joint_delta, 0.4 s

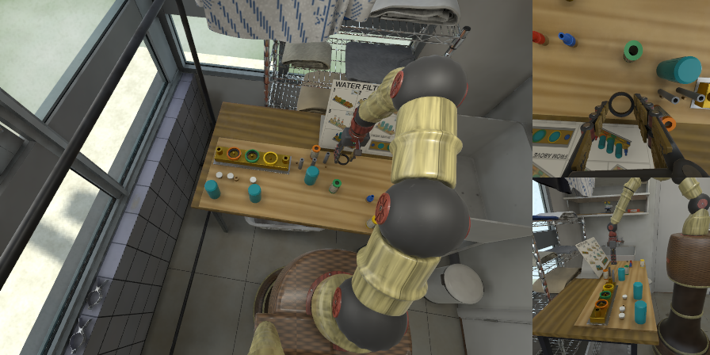R joints 11 35 36 79 0 29 -11, 619 -116 125, 0 0 -100, 0 100 0, 51. Torso joints 400. Base. Camera 42 192 1070, 44 2 -90, 5 -100 0

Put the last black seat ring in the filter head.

R413474497518501514586491 B500500500
